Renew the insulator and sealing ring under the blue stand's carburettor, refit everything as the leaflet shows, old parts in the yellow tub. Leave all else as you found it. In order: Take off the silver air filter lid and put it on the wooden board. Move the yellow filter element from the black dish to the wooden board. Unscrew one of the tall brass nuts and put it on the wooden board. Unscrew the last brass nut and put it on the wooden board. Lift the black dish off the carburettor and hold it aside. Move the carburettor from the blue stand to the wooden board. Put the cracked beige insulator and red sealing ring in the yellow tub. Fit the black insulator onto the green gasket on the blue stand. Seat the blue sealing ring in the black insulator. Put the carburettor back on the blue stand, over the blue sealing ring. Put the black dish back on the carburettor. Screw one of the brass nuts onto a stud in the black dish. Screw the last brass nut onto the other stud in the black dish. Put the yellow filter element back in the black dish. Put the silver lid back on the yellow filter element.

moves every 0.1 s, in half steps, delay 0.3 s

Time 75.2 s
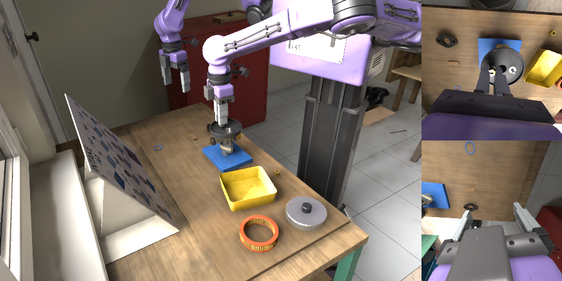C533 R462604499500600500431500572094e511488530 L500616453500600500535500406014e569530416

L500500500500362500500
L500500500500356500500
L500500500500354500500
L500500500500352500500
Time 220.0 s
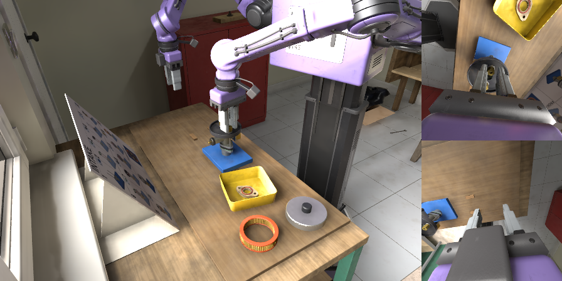C533 R460604501500600500453500588050e494504563 L505616442500600500425500434023e575528408

hold
L499500499500524500500
L499500499500570500500
L499500499500612500500
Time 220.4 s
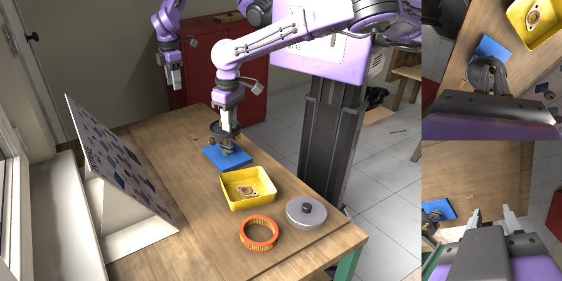C533 R460604501500600500453500588050e494505563 L505616443500600500436500423014e575528408

L500500497500638500500
L500500497500646500500
L499500499500648500500
L497500497499648501500
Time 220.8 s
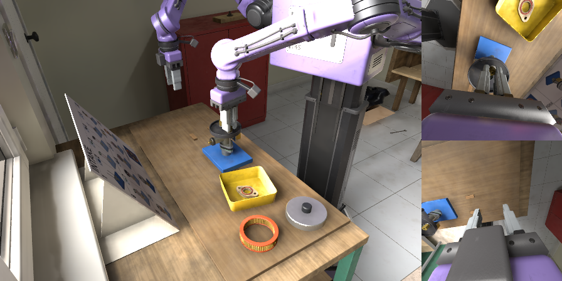C533 R460604501500600500453500588050e494505563 L505616443500600500416500446014e575529408

L497500497499648501500
L497500497499650501500
L497500497500650500500
L497500497500650500500e501496501
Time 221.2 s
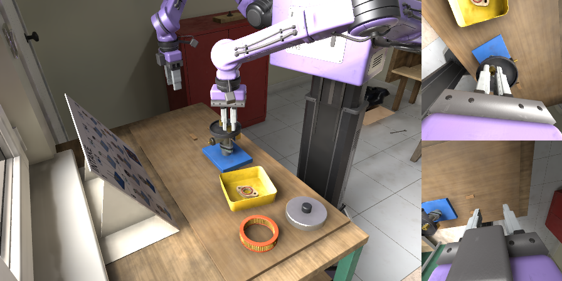C533 R460604501500600500453500588050e494504563 L506616443500600500404500529014e575530407

L496500499500648500500
L496500499501648501500
L496500499501648501500
L496500499501650501500
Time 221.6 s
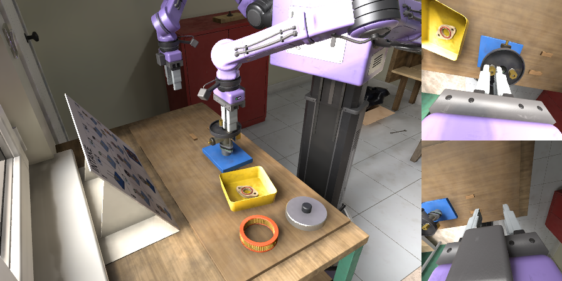C533 R460604501500600500453500588050e494505563 L506616442501600500461500592014e575530407

L496500499501650501500
L497500500501650501500
L497500500501648501500
L497500500500648500500
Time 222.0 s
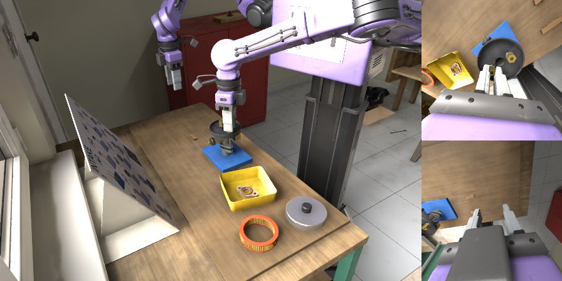C533 R460604501500600500453500588050e494505563 L506616442501600500545500589014e575530407

L497500500500648500500
L499500501500650500500
L499500501500650500500e500496503
L499500501500648500500
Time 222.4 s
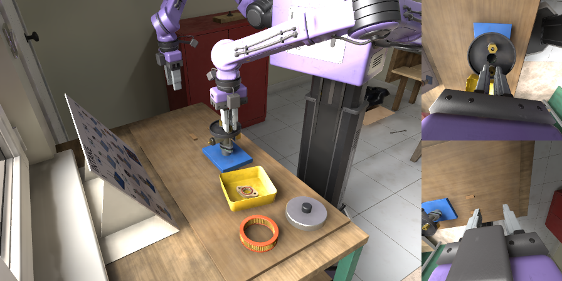C533 R460604501500600500453500588050e494505563 L506616442500600500597500523014e576531407

L499500501500648500500
L499500501500626500500
L500500500500580500500
hold
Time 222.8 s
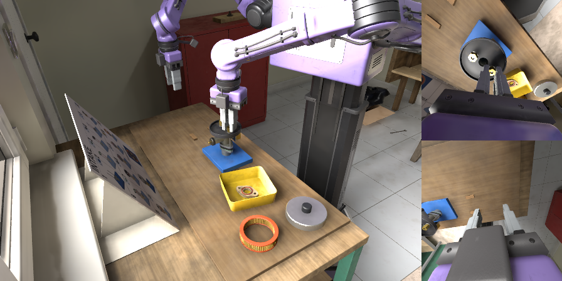C533 R460604501500600500453500588050e494505563 L505616442500600500580500439014e575531407

hold
hold
hold
L500500500500500500514
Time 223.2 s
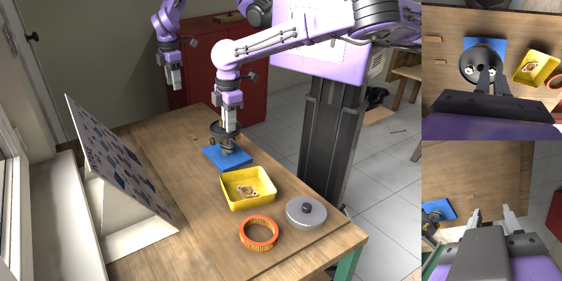C533 R460604501500600500453500588050e494505563 L505616442500600500535500406014e576531407

L500500500500500500509
hold
hold
L500498500500478500500
L500498500500432500500
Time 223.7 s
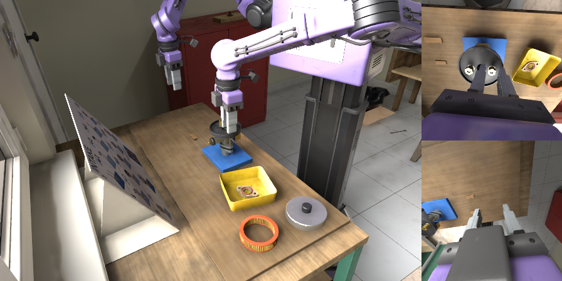C533 R460604501500600500453500588050e494505563 L505616442500600500534500406028e576531407

L500500500500390500500
L500500500500364500500
L500500500500356500500e500494503
L500500500501352501500
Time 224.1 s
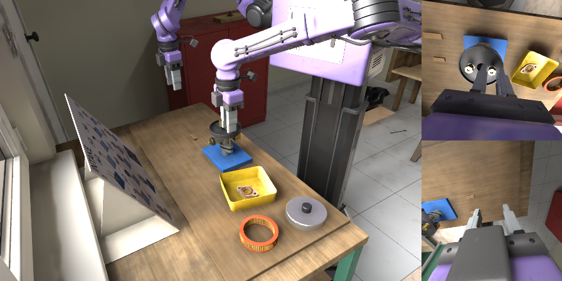C533 R460604501500600500453500588050e494505563 L505616442500600500547500411023e576531407

L500500500501352501500
L500500500500352500500
L501500499500354500500
L500500500500354500500
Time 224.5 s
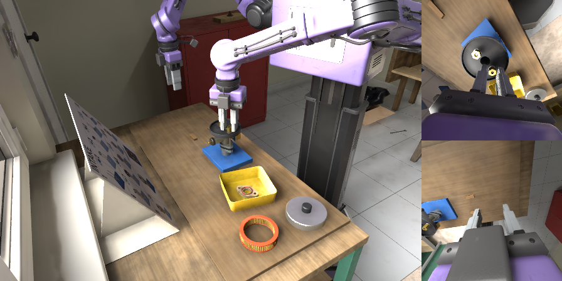C533 R460604501500600500453500588050e494504563 L505616442500600500597500474023e575531407

L500500500500354500500
L501500501500352500500e500494503
L501500501500352500500
L500498500500352500500
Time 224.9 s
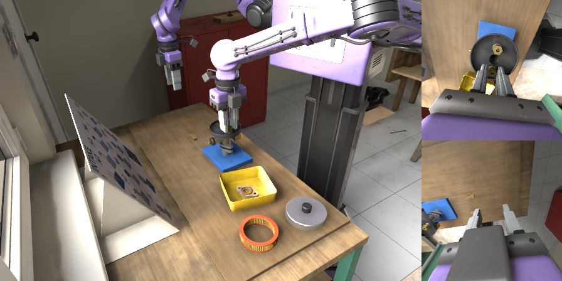C533 R460604501500600500453500588050e494504563 L505616442500600500582500557023e575531407

L501500499500354500500
L501500499500354500500
L501500499500354500500
L500500500500352500500e499494504
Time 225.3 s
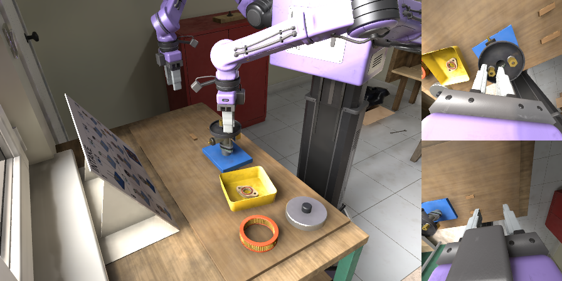C533 R460604501500600500453500588050e494504563 L505616442500600500508500600023e575530407

L500500500500352500500
L500500500500352500500
L500498500500354500500
L500498500500354500500
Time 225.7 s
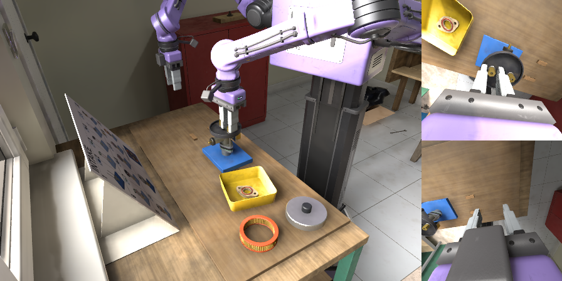C533 R460604501500600500453500588050e494504563 L505616442500600500429500571023e575530407

L500498500500354500500
L500500500500352500500
L500500500500374500500e499492507
L500500500500420500500
